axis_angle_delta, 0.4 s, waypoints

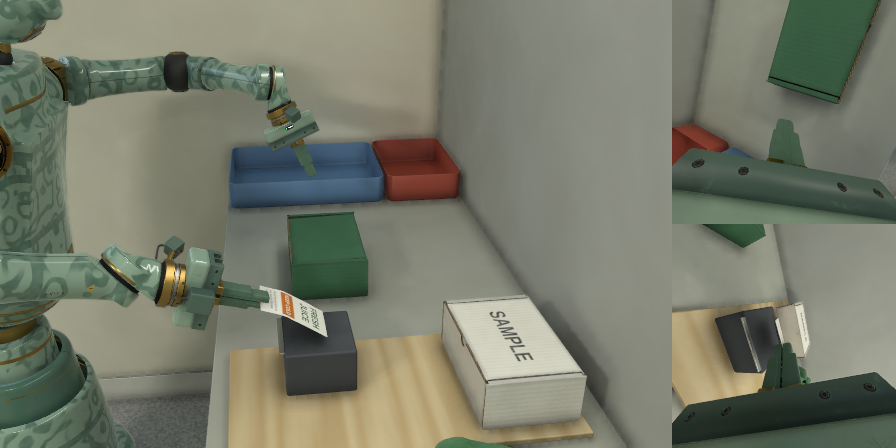R 536 -376 155, 93 14 -34, 34 1 94, 0. L 654 154 160, 39 -20 -90, -92 -7 -39, 0. Base. Camera 555 -1325 714, 9 90 -42, 99 -11 -1

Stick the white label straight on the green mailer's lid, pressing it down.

right position: 6.4 13.8 0.3; rotation: 0.01 -1.00 -0.04 7.7; gripper: 0.0
left position: 0.0 0.0 0.0
base: 0.0 0.0 0.0
